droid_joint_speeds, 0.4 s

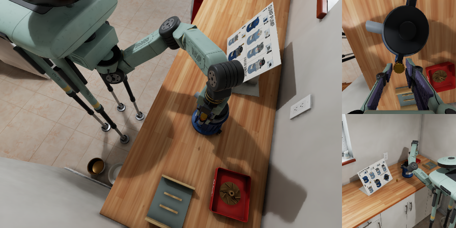R joints -39 122 76 76 60 110 -130, 733 -57 217, 0 0 -100, 99 -10 0, 32. Torso joints 620. Base. Camera 725 -351 798, -17 37 -91, 89 46 2

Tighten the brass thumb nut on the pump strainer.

[-0.02, 0.06, 0.07, 0.00, -0.07, -0.06, -1.06, 0.90, 0.000, 0.000, 0.000, 0.000]
